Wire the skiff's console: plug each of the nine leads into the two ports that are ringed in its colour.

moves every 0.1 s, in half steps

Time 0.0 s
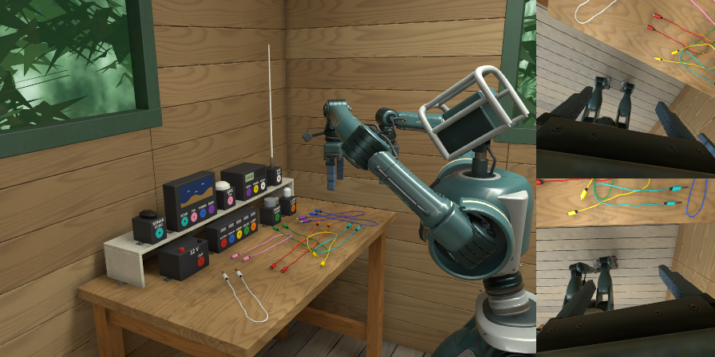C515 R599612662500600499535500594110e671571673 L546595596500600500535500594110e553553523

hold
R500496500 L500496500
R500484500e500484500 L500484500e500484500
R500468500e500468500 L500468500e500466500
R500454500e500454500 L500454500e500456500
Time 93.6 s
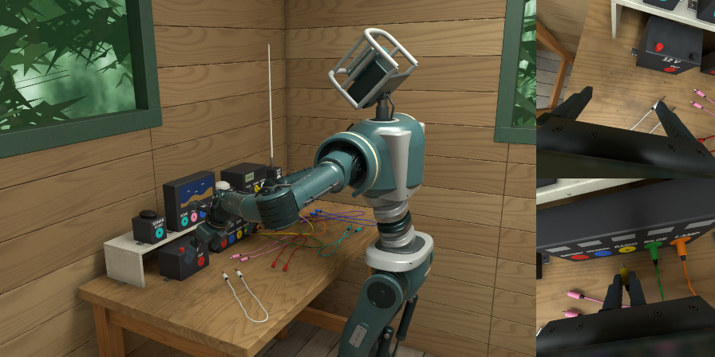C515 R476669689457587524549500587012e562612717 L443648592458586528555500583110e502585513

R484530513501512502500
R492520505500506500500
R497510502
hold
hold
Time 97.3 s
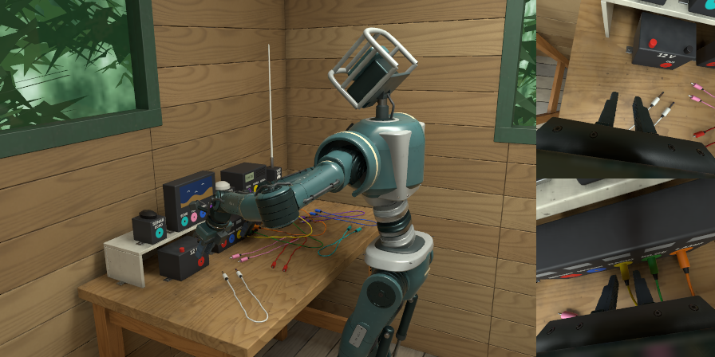C515 R472671694458587527553500585026e561612715 L445648594462586532564500577027e502584512

R561458513 L535508525500556500500
R576454532 L537508528500564500500
R586454551e574476573 L540508529500566500500
R592456564e586470573 L543510529501568502500
R595458572e597468568 L542510528501568502500
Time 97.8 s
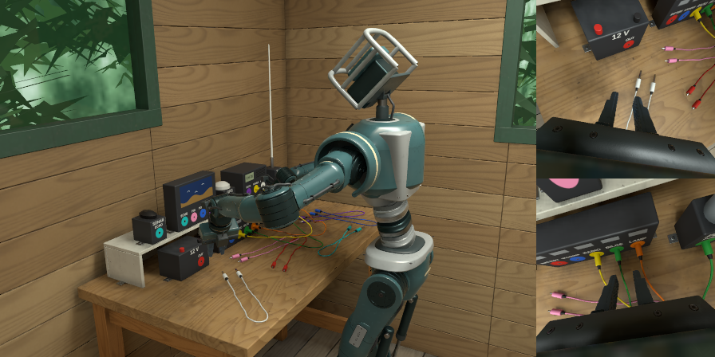C515 R492660703457586527553500585026e577608732 L455650601484587548595500532027e502585513

R595458572e604466561 L544510526500568500500
R595458572e609462553 L543510525500568500500
R595458572e612458544 L543510525500568500500
R595458572e617454533 L541510523501568502500
R595456572e620450522 L540510521501568502500
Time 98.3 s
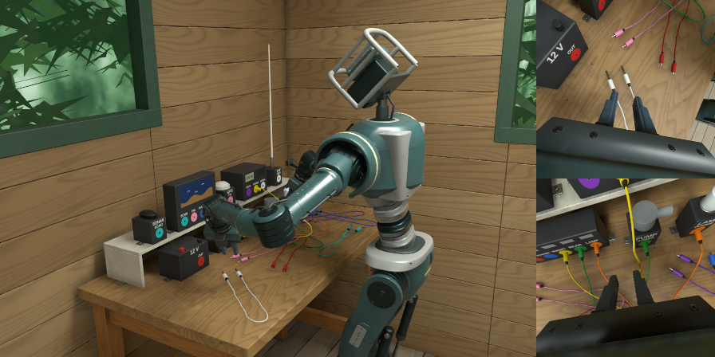C515 R516649721457587526553500585026e606598744 L466653607515586548596500472027e500599519

R596456571e622444511 L541510519500568500500
R594458570 L541510519500568500500
R594458570 L541510519501568502500
R594458570 L538510518499566503500
R593460568 L538510518498566501500
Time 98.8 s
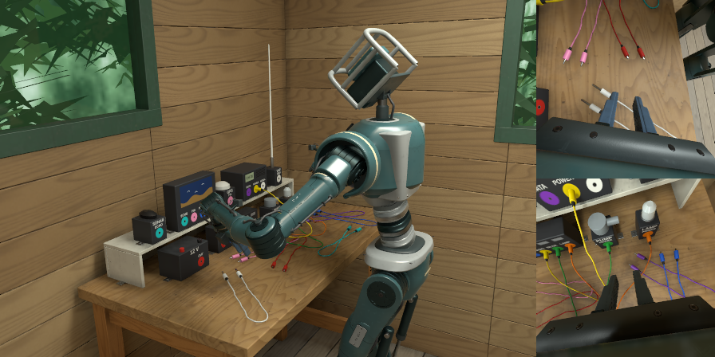C515 R541638740458587526553500585026e638583743 L477656612539586531562500422027e494610531

R587466570 L537510516500568500500
R563488564 L537510516500566500500
R538512559 L536510515500566500500
R506538546500502500500 L534510516500566500500e477508556
R484552537 L533510517500566500500e469486551
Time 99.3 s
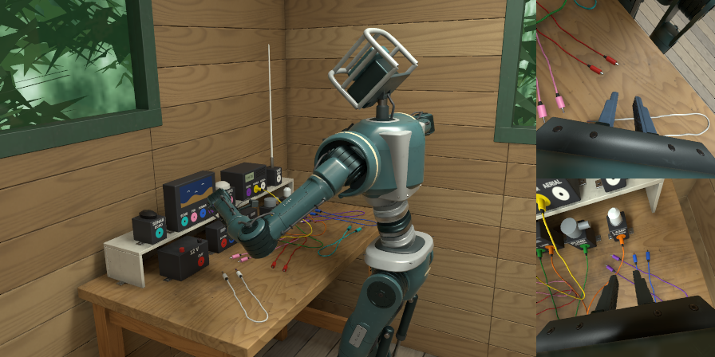C515 R555637756458587527554500584026e652576736 L486658616550586503506500400027e489616546

R477548523 L531510515501566502500e465472552
R483534514 L531510515501568502500e464468555
R492516505 L531510515500566500500e466468558
L530510516500566500500e467462562
L528510517500566500500e471460565
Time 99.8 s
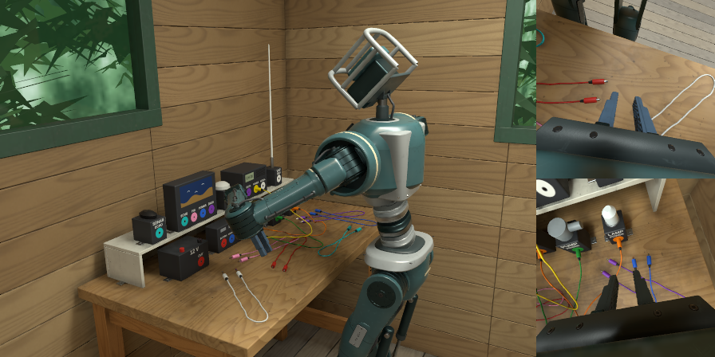C515 R551644759458587527554500584026e648579739 L494661621543587474448500415027e480608561

L528510517500568500500e477466567
L528510517500566500500e484470570
L526510519500566500500e488470570
L526510519500566500500e494474571
L526510521500566500500e498476570
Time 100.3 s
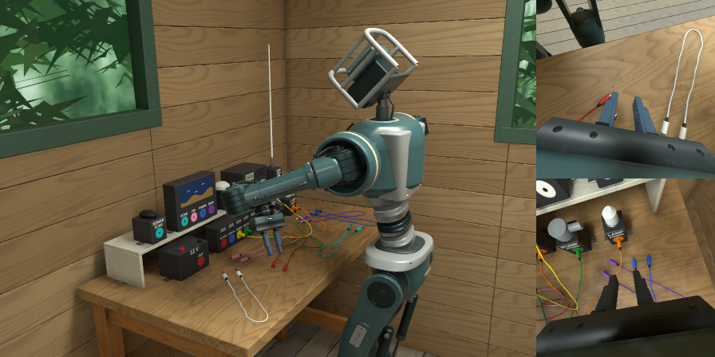C515 R551644759458587527554500584026e648579739 L501664625520586454408500460027e475600579

L524510522502566499500e503476570
L524510522502566499500e506472570
L523510521500560500500e508472567
L520508520500552500500e510482556
L514504515500536500500
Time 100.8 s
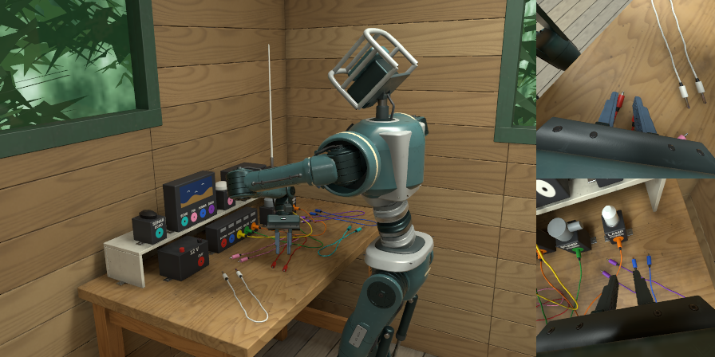C515 R551644759458587527554500584026e648579739 L507666631493586450401500515027e477593597

L508502509500522500500
hold
L501502502
L500502500502500499500
hold
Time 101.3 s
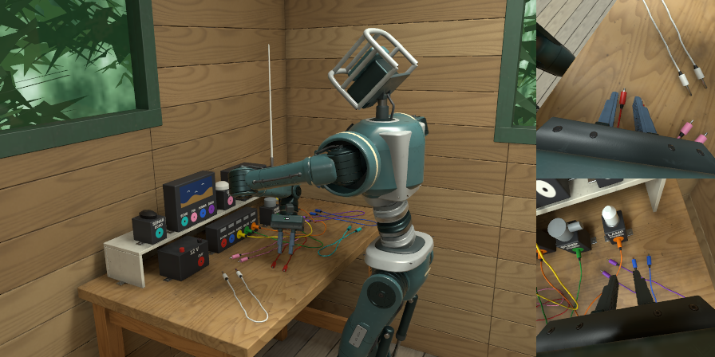C515 R551644759458587527554500584026e648579739 L508667632488587451403500524027e478594599

L500500500500500500500
hold
L493502504
L484508513500496500500
L469516525500494500500
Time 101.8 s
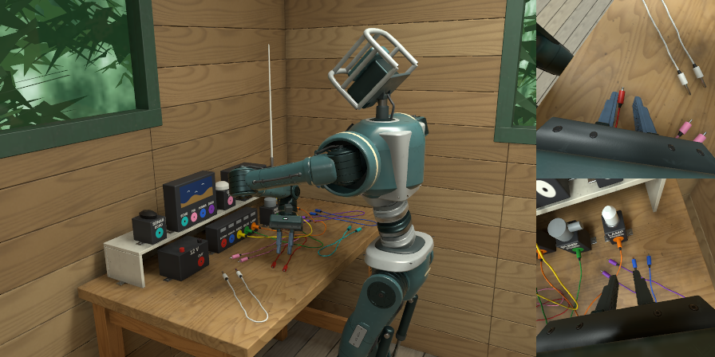C515 R551644759458587527554500584026e648579739 L507667633488586451403500524027e478594600

L460524534500492500500
L462532530500494500500
L473538520500496500500
L486540512
L496540505
